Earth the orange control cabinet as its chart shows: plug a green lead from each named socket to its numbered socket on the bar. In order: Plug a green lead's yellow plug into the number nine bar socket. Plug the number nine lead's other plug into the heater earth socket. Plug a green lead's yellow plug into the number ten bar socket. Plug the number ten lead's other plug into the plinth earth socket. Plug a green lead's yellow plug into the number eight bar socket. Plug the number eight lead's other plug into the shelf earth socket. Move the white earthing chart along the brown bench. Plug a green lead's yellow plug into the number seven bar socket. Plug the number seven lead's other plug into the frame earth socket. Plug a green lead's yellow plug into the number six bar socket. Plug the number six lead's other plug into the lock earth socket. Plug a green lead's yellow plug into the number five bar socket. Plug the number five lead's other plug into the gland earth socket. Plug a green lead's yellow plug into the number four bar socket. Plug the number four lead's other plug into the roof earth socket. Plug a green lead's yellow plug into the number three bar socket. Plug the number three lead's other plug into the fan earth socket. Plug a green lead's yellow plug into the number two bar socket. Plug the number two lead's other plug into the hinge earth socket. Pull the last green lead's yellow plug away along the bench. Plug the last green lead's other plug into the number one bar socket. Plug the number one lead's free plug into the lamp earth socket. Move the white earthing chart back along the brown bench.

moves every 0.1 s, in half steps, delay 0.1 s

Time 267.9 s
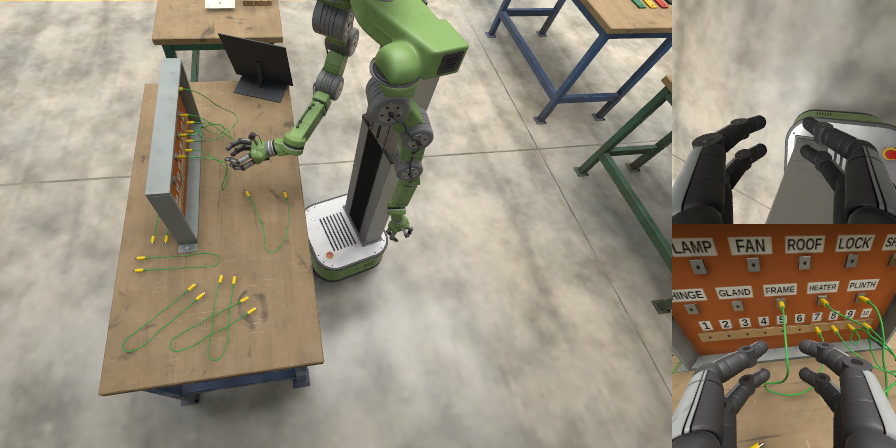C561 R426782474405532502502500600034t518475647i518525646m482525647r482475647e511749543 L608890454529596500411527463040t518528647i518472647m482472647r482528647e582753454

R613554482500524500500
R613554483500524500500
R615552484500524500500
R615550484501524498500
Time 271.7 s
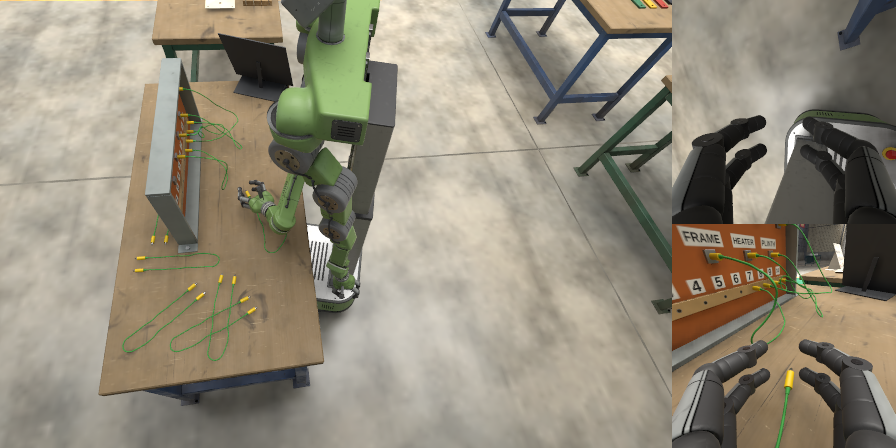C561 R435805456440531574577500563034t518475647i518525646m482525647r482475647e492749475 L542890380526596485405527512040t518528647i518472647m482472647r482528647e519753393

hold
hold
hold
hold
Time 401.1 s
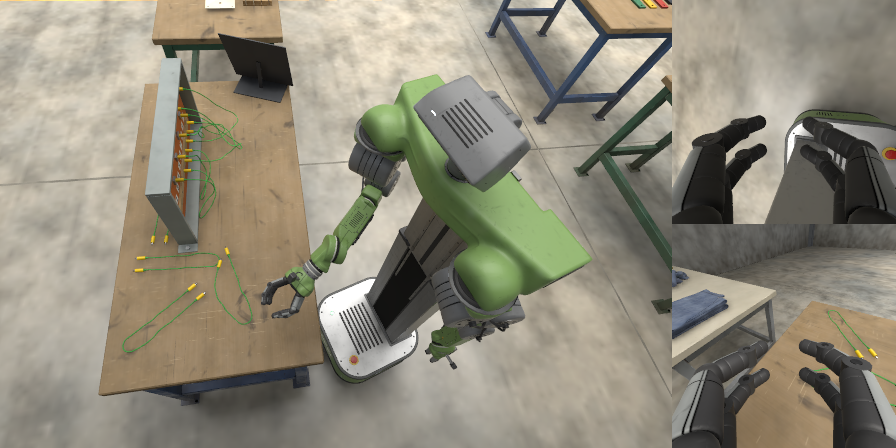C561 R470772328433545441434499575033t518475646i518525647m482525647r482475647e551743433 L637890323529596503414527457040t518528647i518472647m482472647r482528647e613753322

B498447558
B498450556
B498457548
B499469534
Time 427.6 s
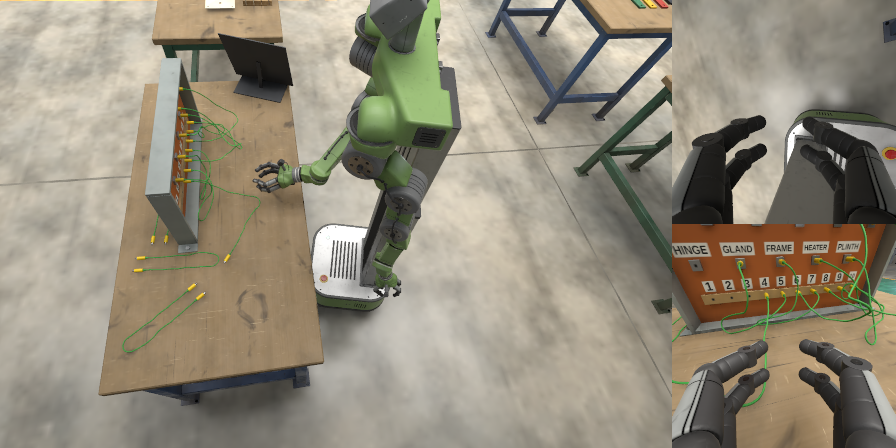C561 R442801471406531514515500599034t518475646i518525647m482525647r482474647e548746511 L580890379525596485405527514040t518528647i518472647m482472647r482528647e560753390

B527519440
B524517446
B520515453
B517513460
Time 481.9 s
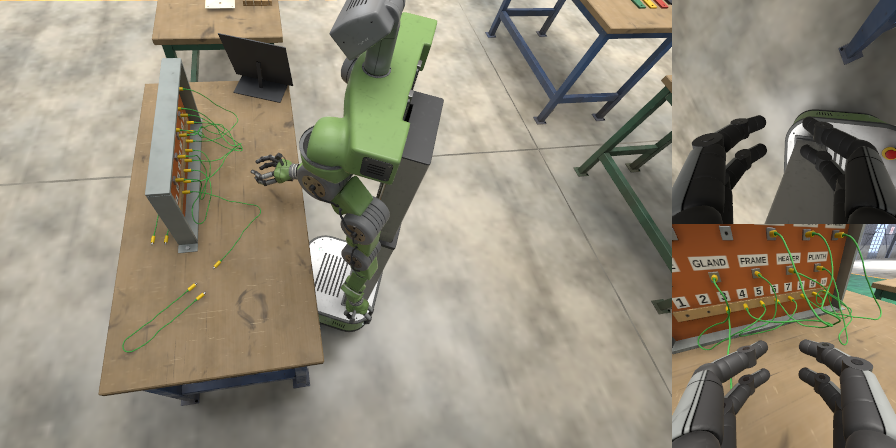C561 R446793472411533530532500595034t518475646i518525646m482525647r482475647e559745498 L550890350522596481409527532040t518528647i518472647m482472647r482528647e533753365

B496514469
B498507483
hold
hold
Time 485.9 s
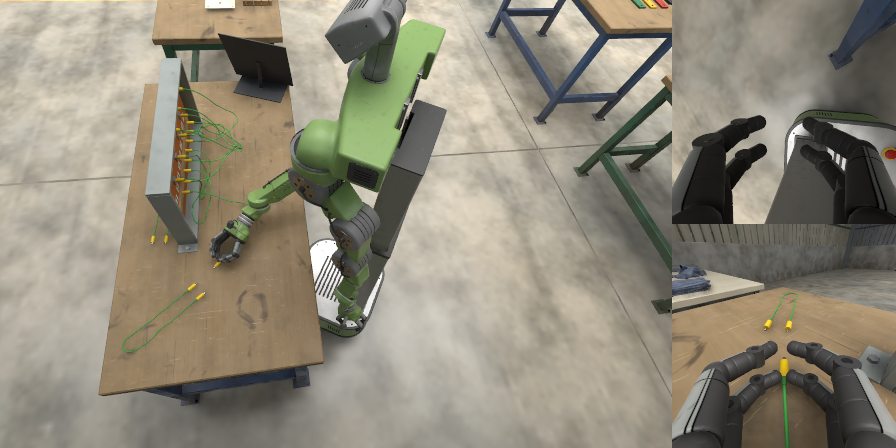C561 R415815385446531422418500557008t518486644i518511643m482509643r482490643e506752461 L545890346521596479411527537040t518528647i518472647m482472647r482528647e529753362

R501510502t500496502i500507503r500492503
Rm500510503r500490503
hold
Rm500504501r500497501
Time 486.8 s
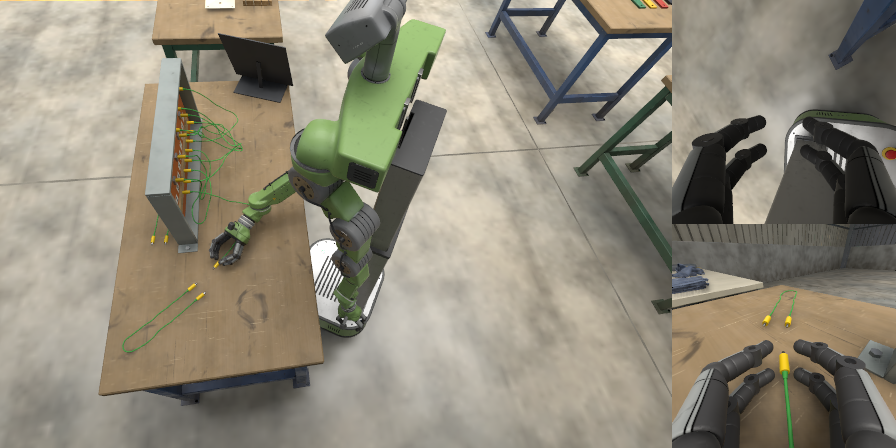C561 R415816385445531422418500558022t518481647i518519647m482516647r482484647e506753461 L545890346521596479411527537040t518528647i518472647m482472647r482528647e529753362

Rm500496497r500504498
Rm497498499r498502500
Rm497498499r499502500
Rm496499500r499501500
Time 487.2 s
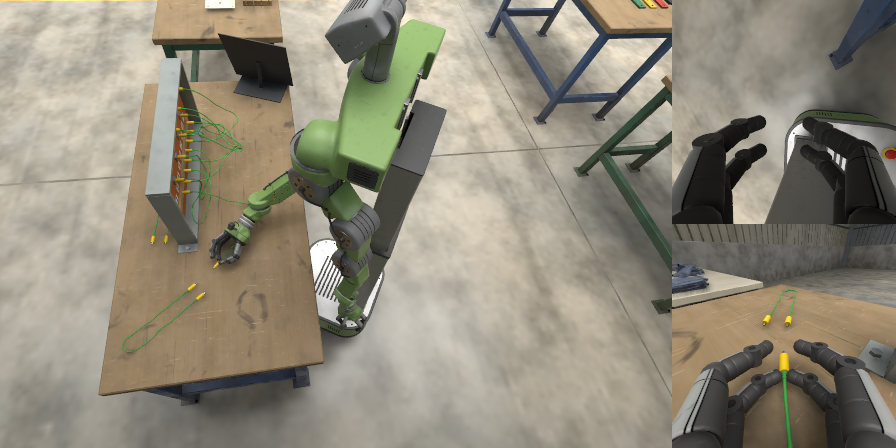C561 R415816385445531422418500558022t518481647i518519647m482510644r482490644e506753461 L545890346521596479411527537040t518528647i518472647m482472647r482528647e529753362

hold
hold
R501490502
R501480502
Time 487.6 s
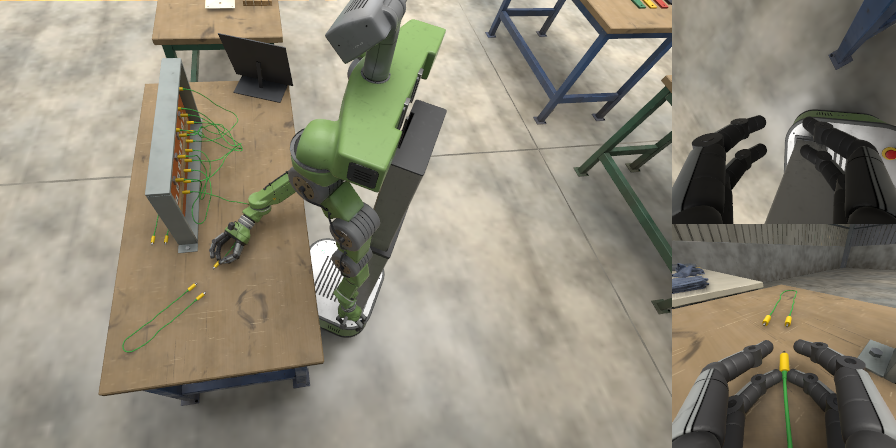C561 R415816385445531422418500558022t518481647i518519647m482510644r482490644e507752461 L545890346521596479411527537040t518528647i518472647m482472647r482528647e529753362

R500464500m500496499r500503499
R501454502m500493497r500506498
R501454502m500491496r500508497
R501464502m500492497
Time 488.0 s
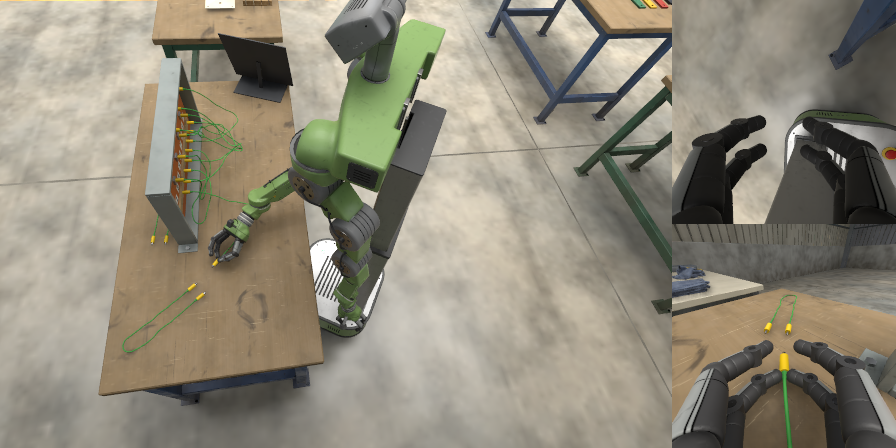C561 R415808385445531423418500558022t518481647i518519647m482510644r482491644e510749463 L545890346521596479411527537040t518528647i518472647m482472647r482528647e529753362

R500480500
hold
hold
hold
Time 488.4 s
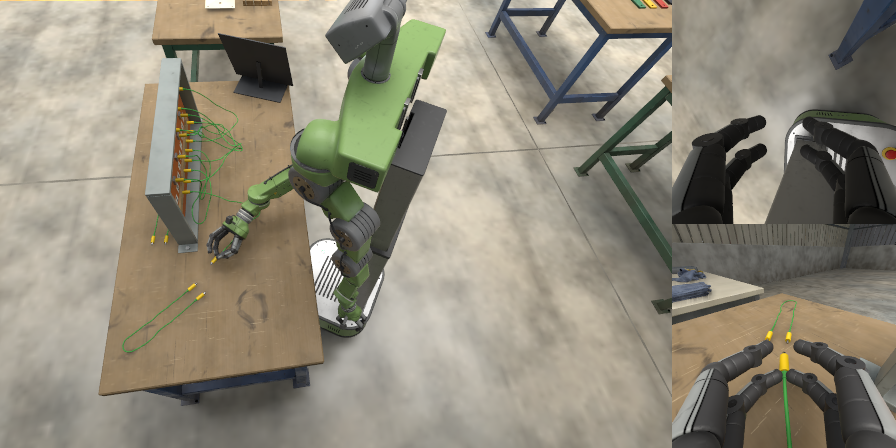C561 R415805385445531423418500558022t518481647i518519647m482509644r482491644e510748463 L545890346521596479411527537040t518528647i518472647m482472647r482528647e529753362

hold
R502498504
R502496504
R502496504
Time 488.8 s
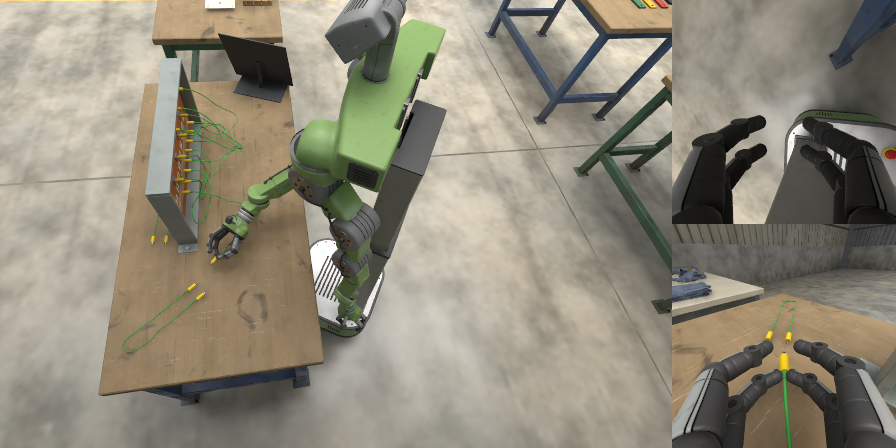C561 R415804385445531422418500558022t518481647i518519647m482509644r482491644e510748463 L545890346521596479411527537040t518528647i518472647m482472647r482528647e529753362

hold
hold
hold
B497501497
B488506490
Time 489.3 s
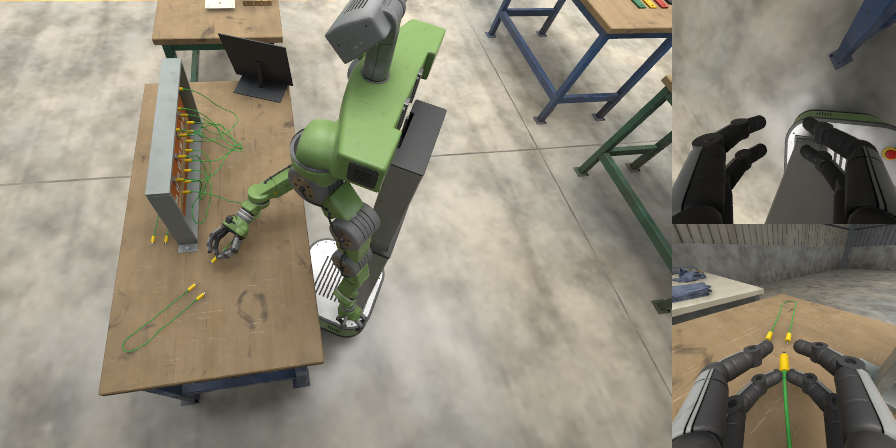C561 R415805386445531423419500558022t518481647i518519647m482509644r482491644e511748463 L545890345521596479411527537040t518528647i518472647m482472647r482528647e529753362

B476514480
R507498497501500502500 B464521471
B455526464
B449530458
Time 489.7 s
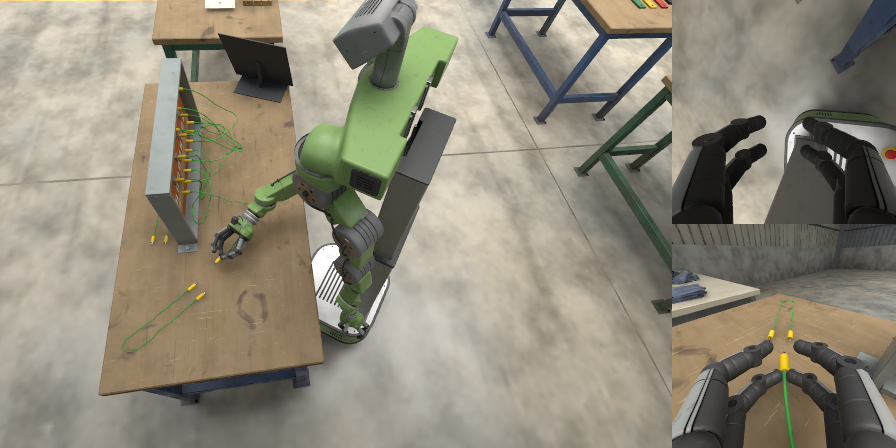C561 R422805384439531427423500564022t518481647i518519647m482509644r482491644e524748452 L548889333519595477415528544040t518528647i518472647m482472647r482528647e534753350

B447531456
B449530458
B454526462
B463522469
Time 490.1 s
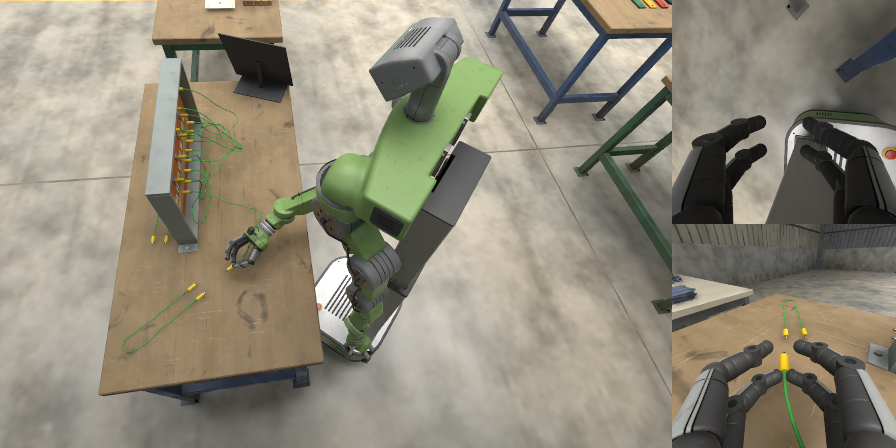C561 R434804376429531436433499574022t518481647i518519647m482509644r482491644e542748433 L552890309515596475421527556040t518528647i518472647m482472647r482528647e539753331

B474515478
B486508488
hold
hold
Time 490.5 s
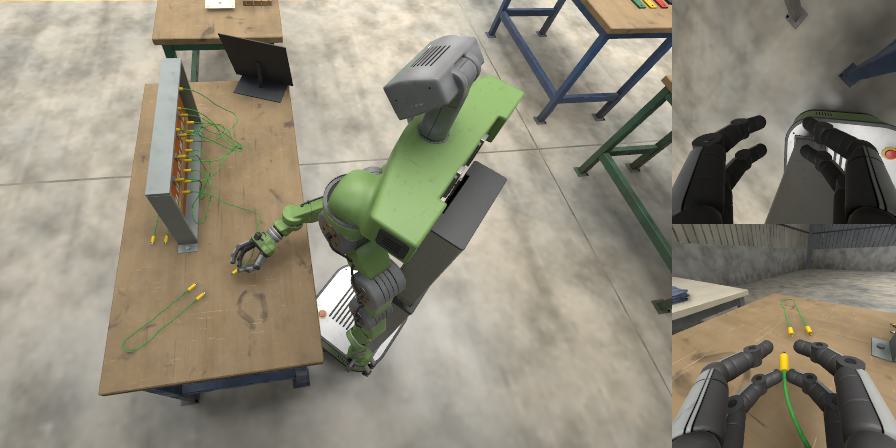C561 R436804374427531439435499576022t518481647i518519647m482509644r482491644e547748427 L552890304515596475423527558040t518528647i518472647m482472647r482528647e540753324

hold
hold
hold
hold
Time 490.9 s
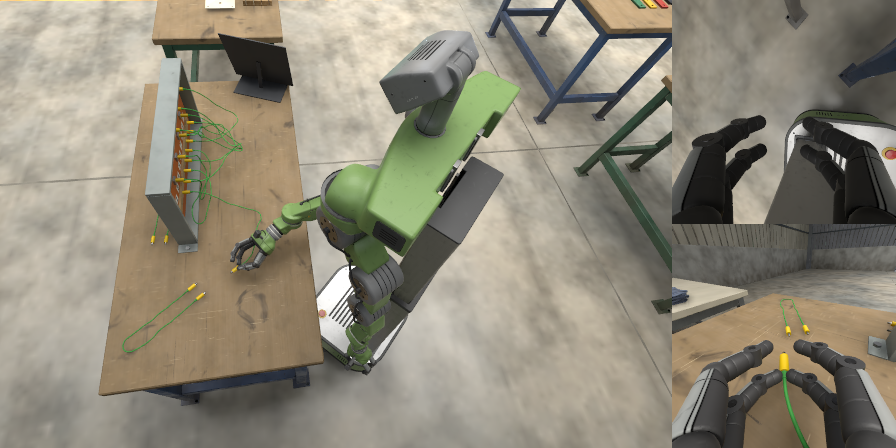C561 R435805376428531438435500576022t518481647i518519647m482509644r482491644e547748427 L552890305515596474423527558040t518528647i518472647m482472647r482528647e540753324

hold
hold
hold
R497486530500504500500
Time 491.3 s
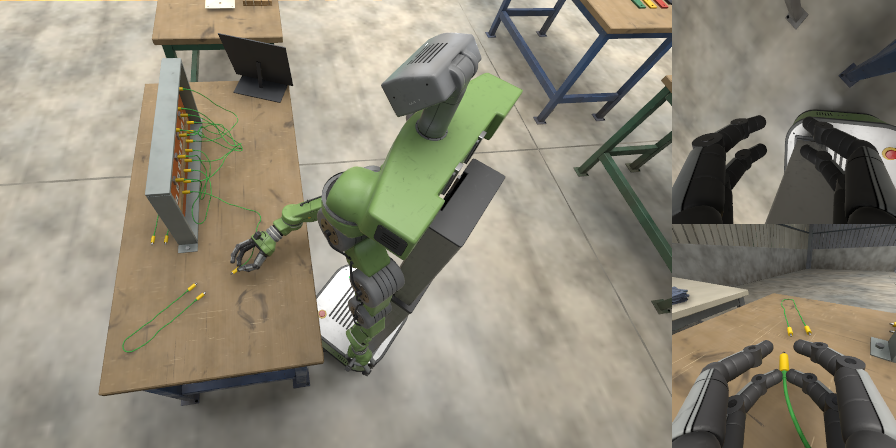C561 R435805375428531438435500576022t518481647i518519647m482509644r482491644e547748427 L552890304515596475423527558040t518528647i518472647m482472647r482528647e540753324

R492470556500510500500
R490456583500514500500
R489446601500516500500
R488442610498518501500
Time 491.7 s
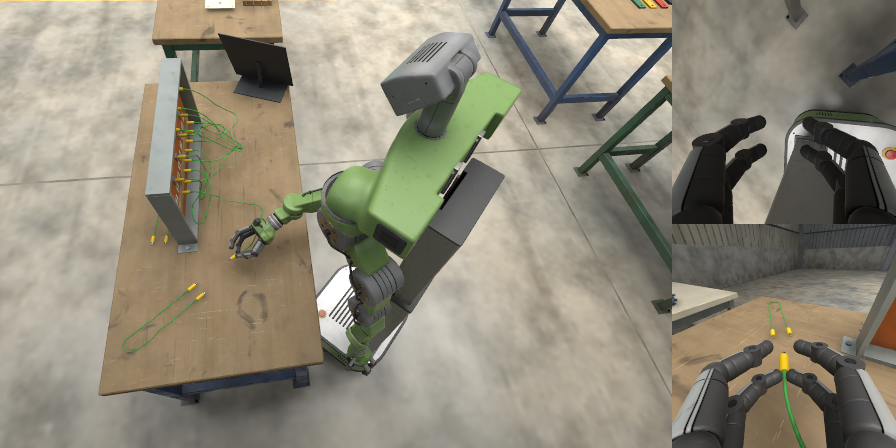C561 R433796391422531445442500582022t518481647i518519647m482509644r482491644e552744431 L552890304515596475423527558040t518528647i518472647m482472647r482528647e540753324

R486442614498516501500
R486442614498514501500
R486440614498512501500e504472522
R485440612498512501500e495472524
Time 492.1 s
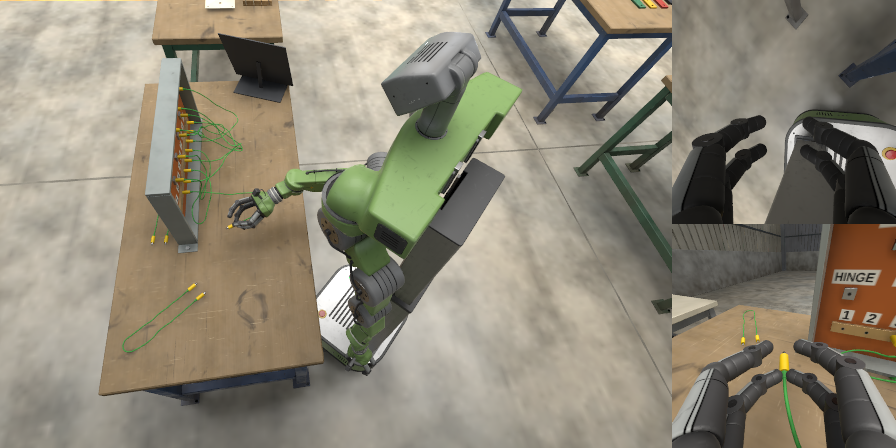C561 R430784415417530453451500587022t518481647i518519647m482509644r482491644e554739436 L552890304515596475423527558040t518528647i518472647m482472647r482528647e540753324

R482440612500510503500e489472526 Le500500503
R472438609500512503500
R464436605500516503500e477488525
R456434601498520501500
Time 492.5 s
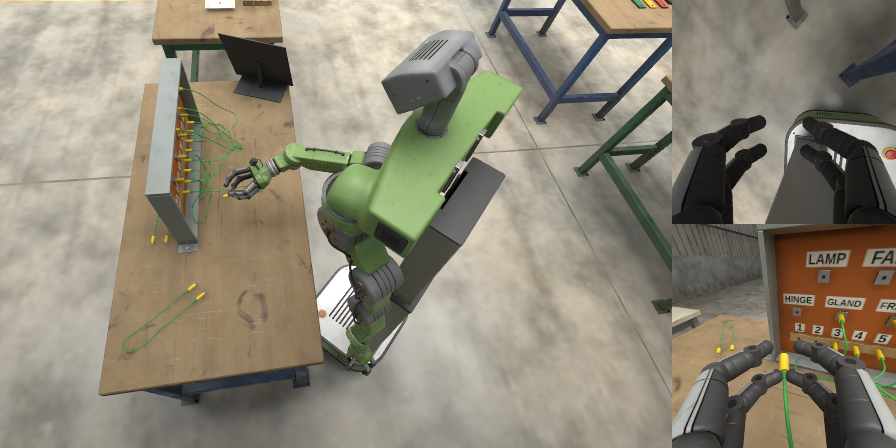C561 R425771438413528461459500591022t518481647i518519647m482509644r482491644e551734441 L552890304515596475423527558040t518528647i518472647m482472647r482528647e540753324

R449438594500524500500
R435440587500530500500e456478521
R425444577502530499500e446482518
R414454558502526499500
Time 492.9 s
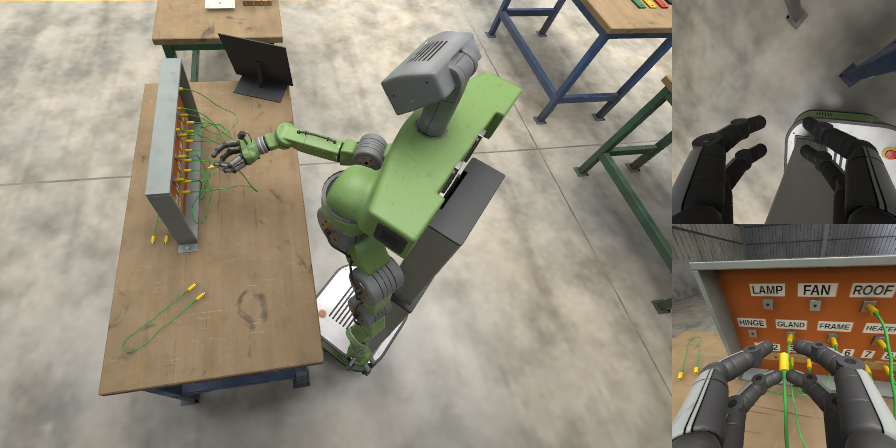C561 R411758458407528477477500597022t518481647i518519647m482509644r482491644e541730446 L552890304515596474423527558040t518528647i518472647m482472647r482528647e540753324

R408464537502522499500
R422482516500514500500
R444492502500508500500
R473498498
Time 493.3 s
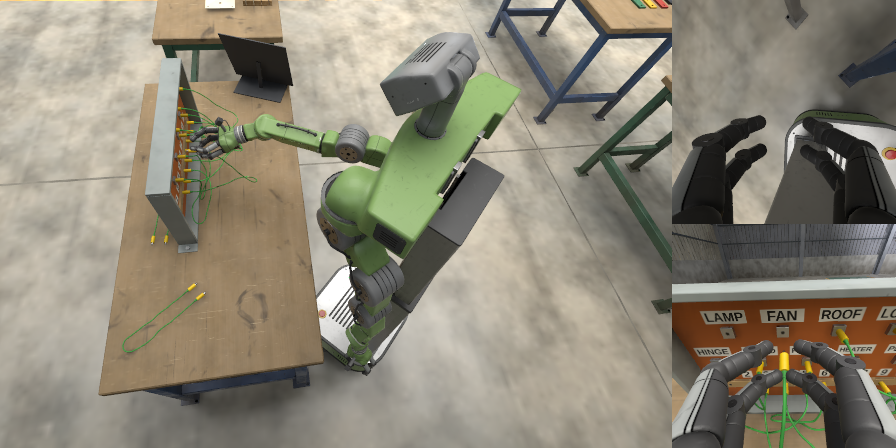C561 R394754463405529487487501599022t518481647i518519647m482509644r482491644e527724449 L551890304515596475423527558040t518528647i518472647m482472647r482528647e540753323

R495496496
hold
hold
hold
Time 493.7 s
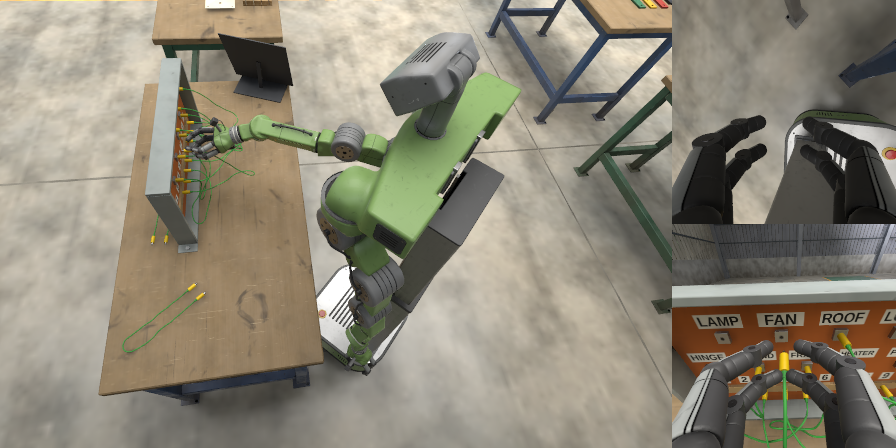C561 R393753463405529488487500599022t518481647i518519647m482509644r482491644e526723448 L552890304515596475423527558040t518528647i518472647m482472647r482528647e540753323

hold
R502502499
R500502497
hold
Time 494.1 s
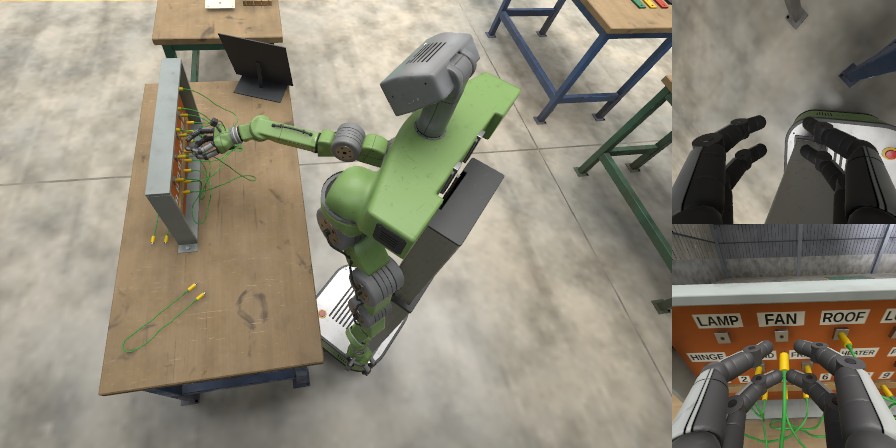C561 R393754463405529488487500599022t518481647i518519647m482509644r482491644e526724448 L552890304515596475423527558040t518528647i518472647m482472647r482528647e540753323

hold
hold
R490498497500500497500
R477498493501500494500
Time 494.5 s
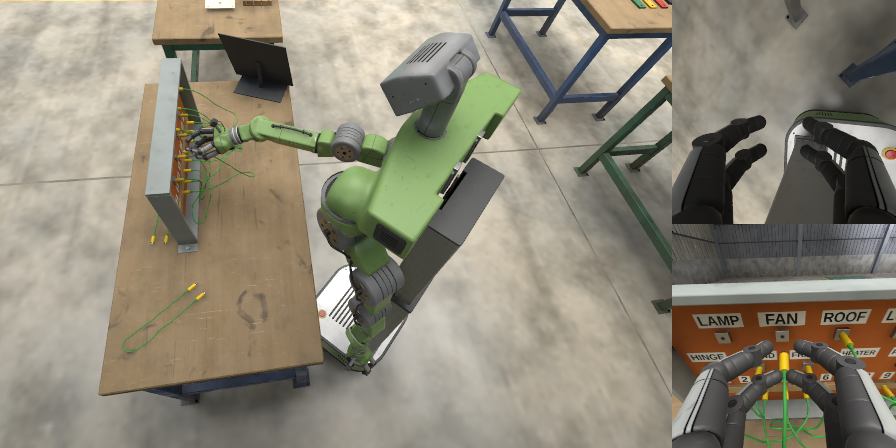C561 R392754462405529488487500599022t518481647i518519647m482509644r482491644e525723448 L552890304515596475423527558040t518528647i518472647m482472647r482528647e540753323

R468496491501500494500
R468500494
R472498496
R480498497
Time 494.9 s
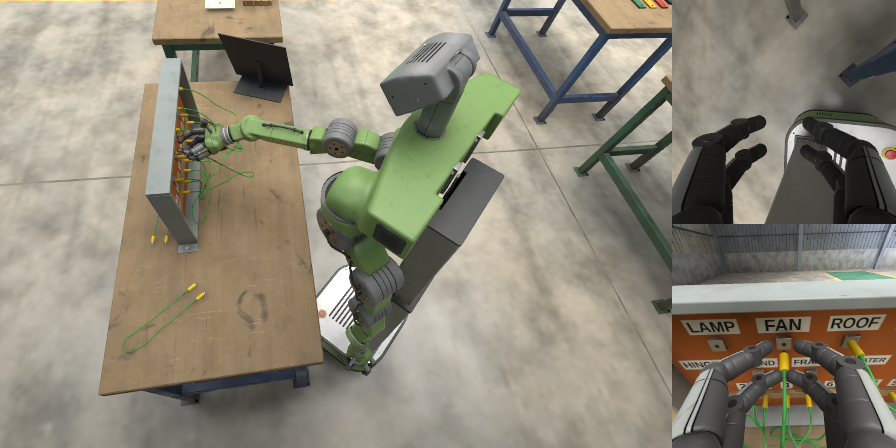C561 R385754461406532488487500599022t518481647i518519647m482509644r482491644e517719449 L551890304515596475423527558040t518528647i518472647m482472647r482528647e540753323

R486496498
R492496499
R497496500
R500498500
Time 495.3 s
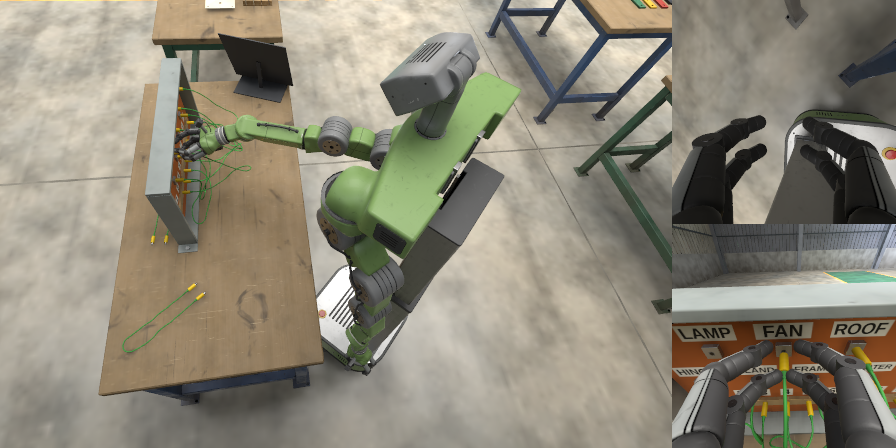C561 R383754461406532488487500599022t518481647i518519647m482509644r482491644e515718449 L552890304515596475423527558040t518528647i518472647m482472647r482528647e540753323

hold
hold
hold
hold
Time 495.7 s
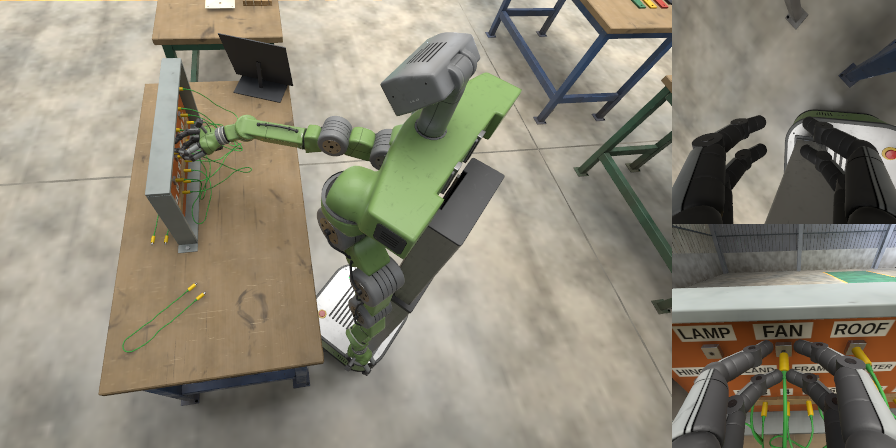C561 R383754461406532488487500599022t518481647i518519647m482509644r482491644e515718449 L552890304515596475423527558040t518528647i518472647m482472647r482528647e540753323

R493498498
R488496497
R483496498
R480496497
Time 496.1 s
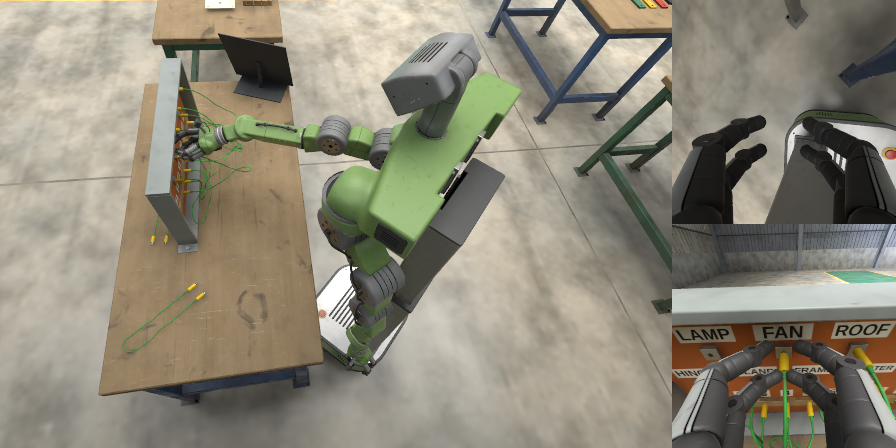C561 R381754461406532488487500599022t518481647i518519647m482509644r482491644e513717449 L552890304515596475423527558040t518528647i518472647m482472647r482528647e540753323

R479496496
R479496496
R492500496
R502498499
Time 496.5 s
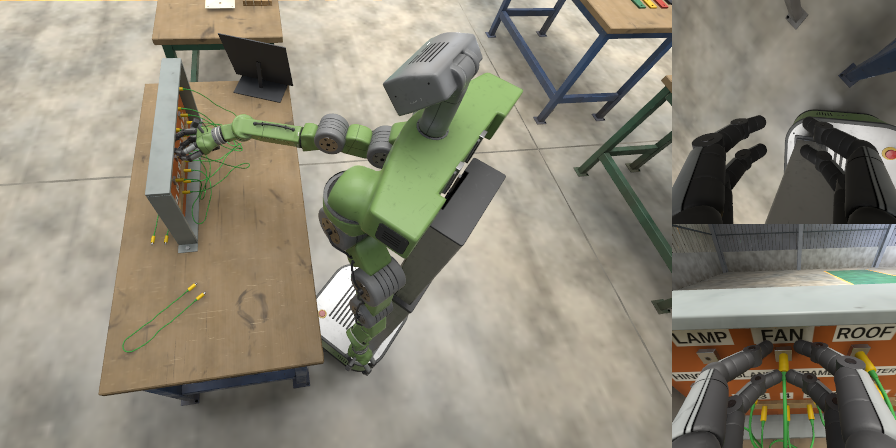C561 R380754460406533488487500599022t518481647i518519647m482509644r482491644e511716449 L552890304515596475423527558040t518528647i518472647m482472647r482528647e540753323

R507498500
R511498502
R511500502
hold
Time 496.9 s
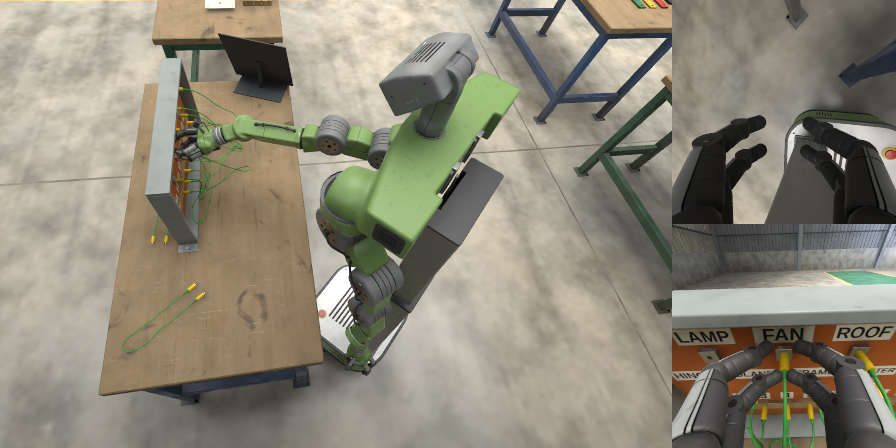C561 R381754460406532488487500599022t518481647i518519647m482509644r482491644e513718449 L551890304515596475423527558040t518528647i518472647m482472647r482528647e540753323

hold
hold
hold
Rt500498500i500502500m500513502r500487502
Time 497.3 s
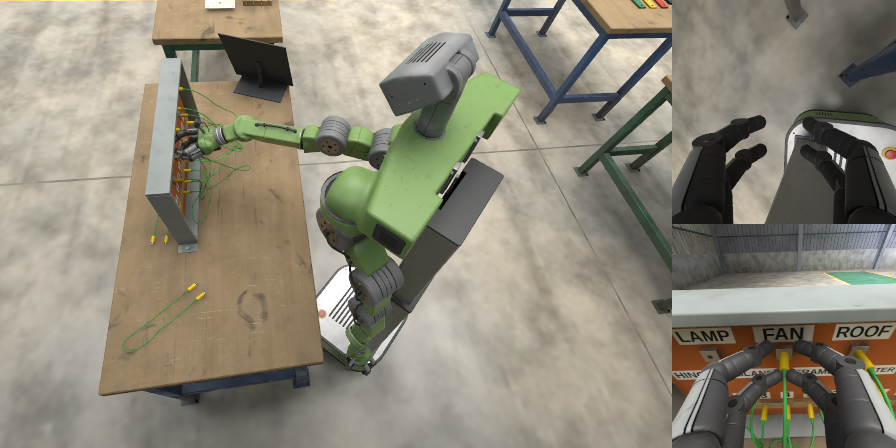C561 R381754460406532488487500599022t518481647i518519647m482509645r482491645e514718449 L551890304515596475423527558040t518528647i518472647m482472647r482528647e540753323

R504500499t500494500i500506500m500520502r500480502
R508498501m500521502r500479502
R514494502m500508501r500492501
R528492504m500500501r500500501
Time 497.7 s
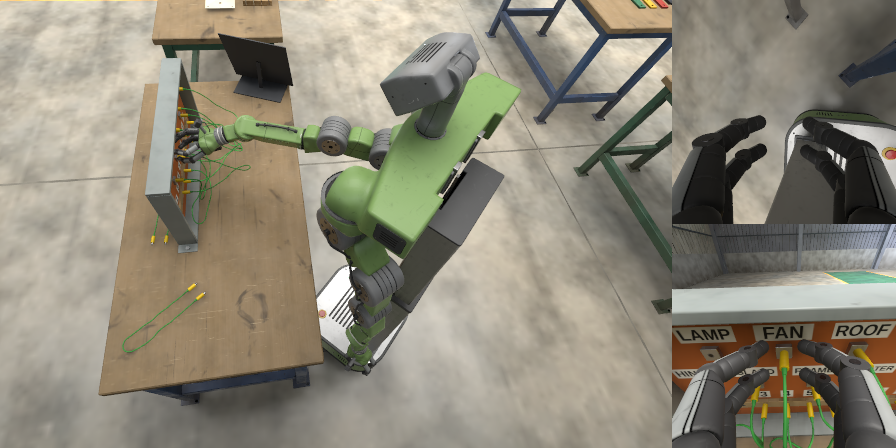C561 R383754461406532488487500599033t518475647i518524647m482528647r482472647e515718449 L552890304515596475423527558040t518528647i518472647m482472647r482528647e540753323

R542490506m500497500r500503500
R550488507
R552484509
R543486507
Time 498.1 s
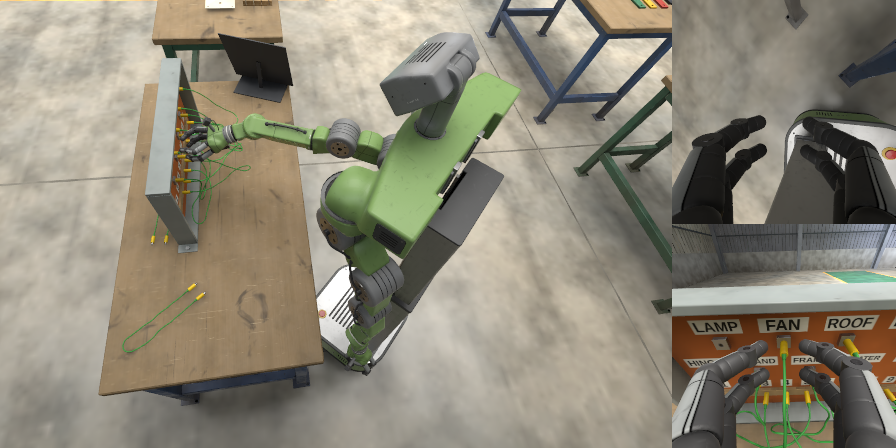C561 R392752462406532488488500599034t518475647i518525647m482526647r482474647e524720448 L552890304515596475423527558040t518528647i518472647m482472647r482528647e540753323

R531490504
R514494502
hold
R501498502
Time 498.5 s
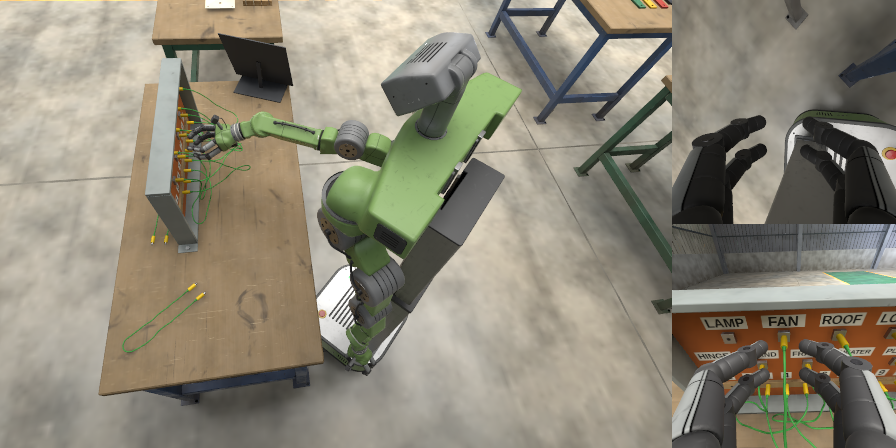C561 R395750462406532488487500599034t518475647i518525647m482525647r482475647e528720448 L552890304515596475423527558040t518528647i518472647m482472647r482528647e540753323

hold
R508498501
R532494503500504500500e532516493
R562492506500508500500e561530484
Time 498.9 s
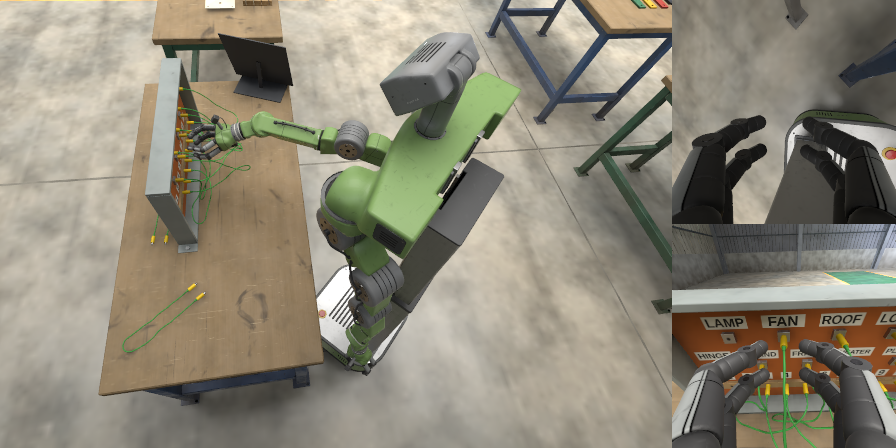C561 R398750463406532489488500599034t518475647i518525647m482525647r482475647e530721447 L551890304515596475423527558040t518528647i518472647m482472647r482528647e540753323

R584484504500518497500e585528473
R593470500501528494500e593516464
R592456493500536493500
R590446487500540493500
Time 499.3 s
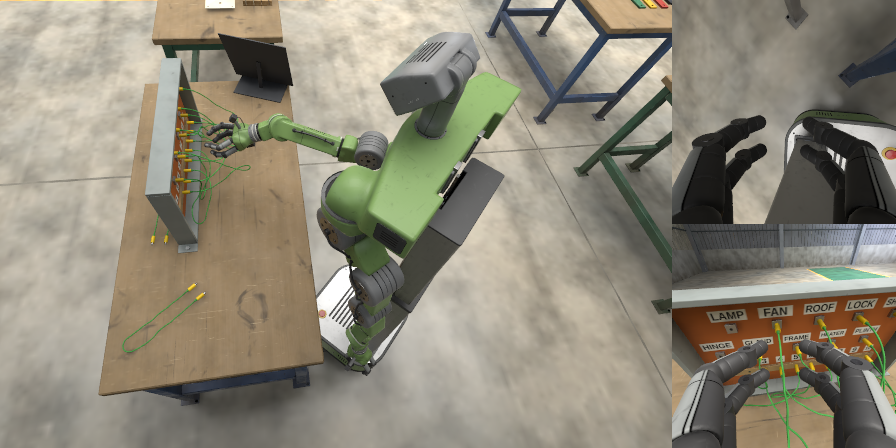C561 R416745463407536506507500600034t518475647i518525647m482525647r482475647e549725440 L552890304515596475423527558040t518528647i518472647m482472647r482528647e540753324

R595436486499546496500
R598432491499552498500
R594434494501554504500
R589440498504552509500
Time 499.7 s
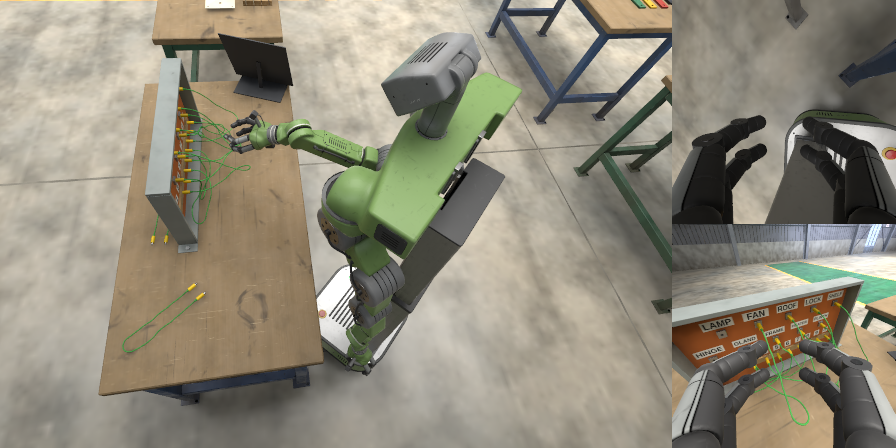C561 R437731461415537537540500592034t518475647i518525647m482525647r482475647e563732433 L552890304515596475423527558040t518528647i518472647m482472647r482528647e540753324

R572454498506542508500
R553470500505530506500
R528486501504518505500
Re475552497
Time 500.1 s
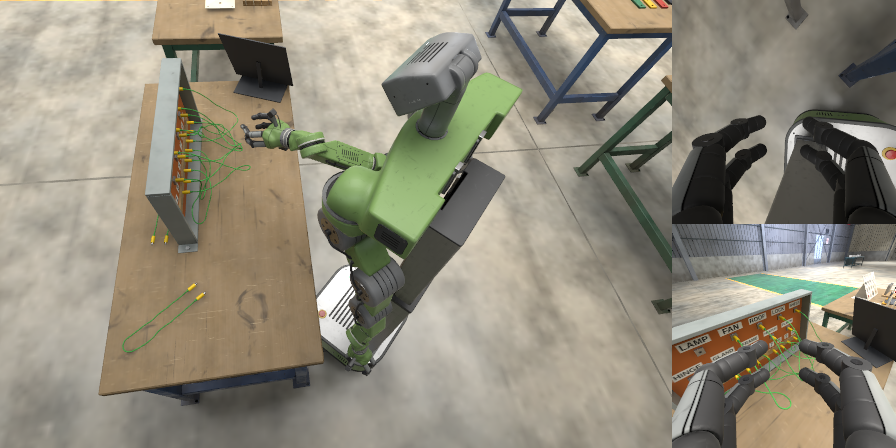C561 R449724461423531556559501581034t518475647i518525647m482525647r482475647e568733432 L552890304515596475423527558040t518528647i518472647m482472647r482528647e540753324

hold
hold
hold
B501499504
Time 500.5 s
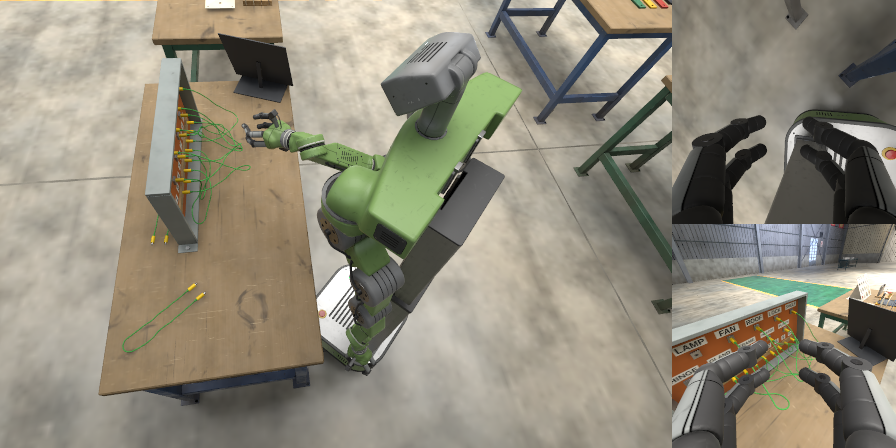C561 R448724461424530557560500580034t518475647i518525647m482525647r482475647e567735432 L552890304515596475423527558040t518528647i518472647m482472647r482528647e540753324

B503498511
B505496520
B507494528
B510492536
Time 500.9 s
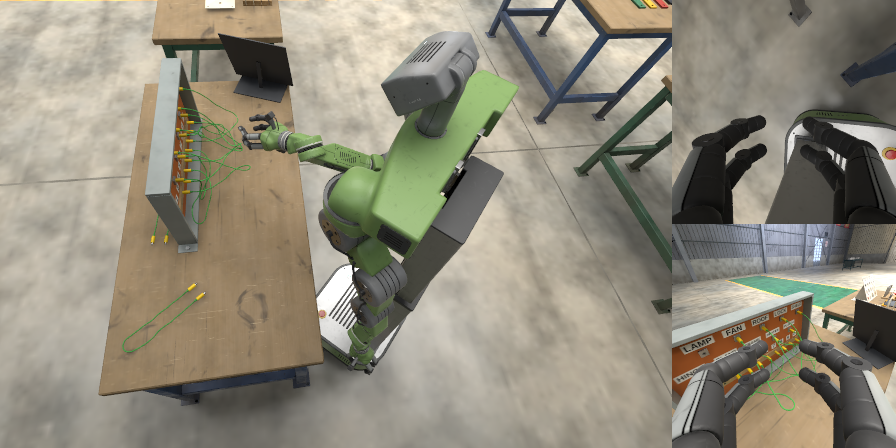C561 R444724457421530553556500583034t518475647i518525647m482525647r482475647e564735434 L555890306516596476420527554040t518528647i518472647m482472647r482528647e543753325

B512490543
B514489550
B516488556
B517487563
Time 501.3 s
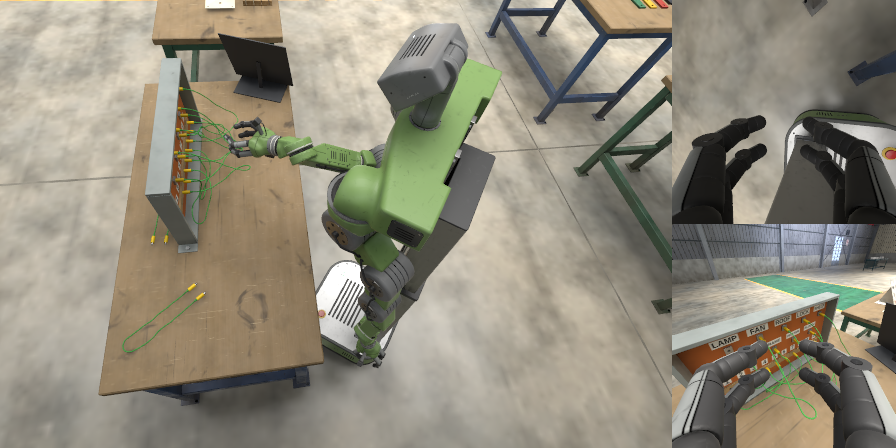C561 R432724446414530541543500590034t518475647i518525647m482525647r482475647e554735441 L564890313519596478413527542040t518528647i518472647m482472647r482528647e549753329

B518486568
B520485572
B522484576
B523484580
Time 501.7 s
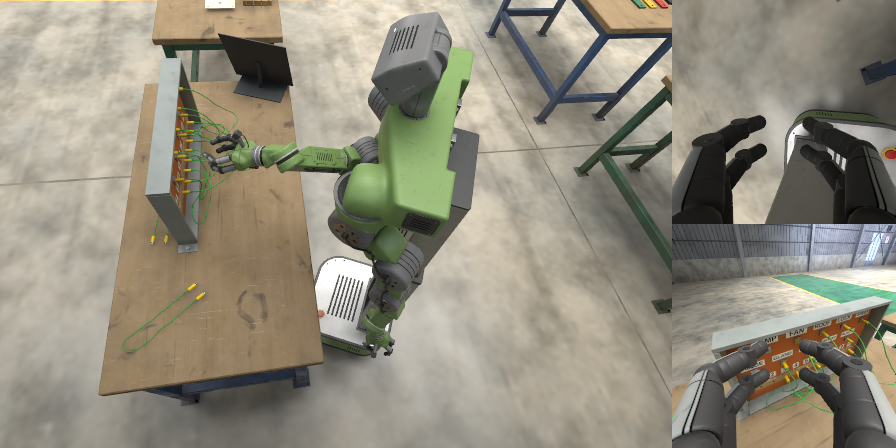C561 R418724427407530522523500597034t518475647i518525647m482525647r482475647e538735447 L575890324524596483406527522040t518528647i518472647m482472647r482528647e557753337

B523483583
B523483584
B524483585
B524483585
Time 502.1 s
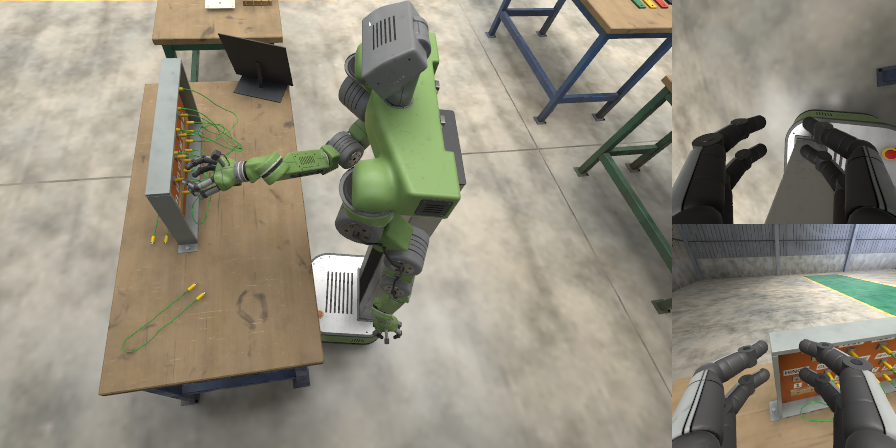C561 R407724401405530499499500600034t518475647i518525647m482525647r482475647e519735450 L585890340527596489404527499040t518528647i518472647m482472647r482528647e564753348

B523482584
B523483582
B523484580
B522484577
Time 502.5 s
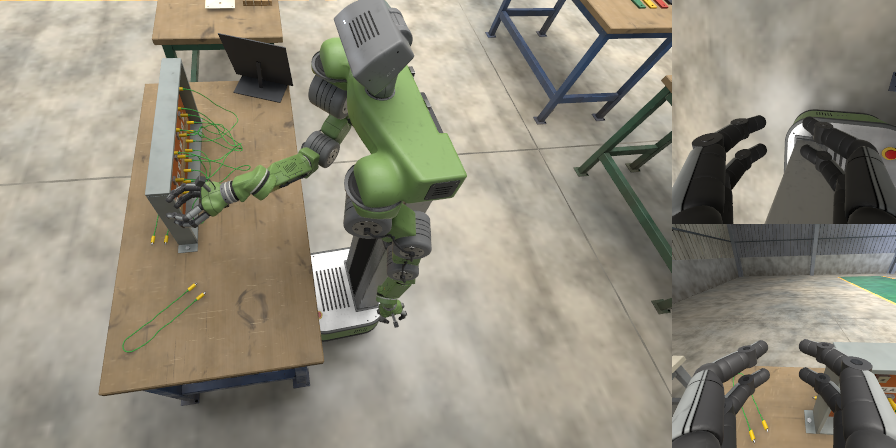C561 R403724374408530476474500597034t518475647i518525647m482525647r482475647e499735449 L590890358529596496407527475040t518528647i518472647m482472647r482528647e568753361

B520485573
B519486568
B517487563
B515488557
